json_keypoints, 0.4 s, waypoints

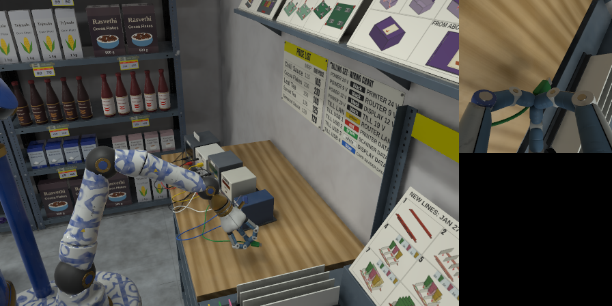R 605 -70 946, 45 -30 -84, -13 -95 27, 1, tips 0 -9 133, 5 3 131, -8 6 133. Base. Camera 139 -906 1790, 38 80 -46, 90 -44 -2
{"arm": {"points": [550.9, -34.4, 1046.9, 606.4, -60.4, 943.3, 603.8, -80.1, 948.8], "thumb": [0.0, -9.2, 132.8], "index": [4.8, 3.0, 130.9], "middle": [-8.2, 5.9, 133.0]}, "base": [0.0, 0.0, 0.000]}

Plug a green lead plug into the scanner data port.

{"arm": {"points": [521.0, -0.6, 1057.2, 578.3, -20.6, 953.1, 577.8, -40.4, 958.6], "thumb": [0.0, -2.3, 127.7], "index": [-2.2, -1.1, 125.8], "middle": [0.8, -0.1, 125.9]}, "base": [0.1, 0.0, 0.000]}
